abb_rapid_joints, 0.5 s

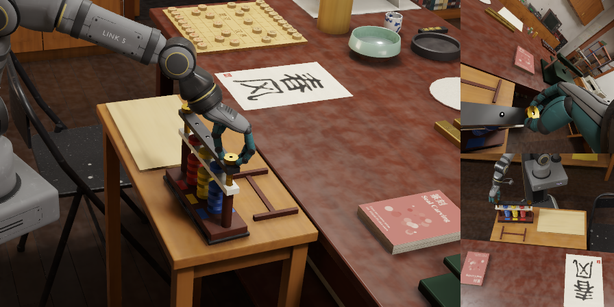R joints 80 14 34 98 -17 35 15, 378 -378 188, 0 1 -100, 59 -81 -1, 20, tips 13 23 104, 20 55 105, 5 56 105. Torso joints 461. Base. Camera -472 -1236 944, 60 60 -53, 74 -67 6
MoveAbsJ [80.4,13.7,33.7,98.4,-17.5,34.6,15.2], vmax, fine, tool0;
g_MoveTo 20.4;
Set_thumb [12.7,22.5,104.4];
Set_index [19.8,55.2,105.5];
Set_middle [5.0,55.8,105.4];
Set_torso [461.3];
Set_base [0.0,0.0,0.0];

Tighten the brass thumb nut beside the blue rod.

MoveAbsJ [55.9,21.3,20.8,87.1,-46.5,64.4,84.3], vmax, fine, tool0;
g_MoveTo 5.5;
Set_thumb [13.5,35.0,100.4];
Set_index [18.9,49.1,103.5];
Set_middle [5.0,48.8,102.4];
Set_base [0.0,0.2,0.0];
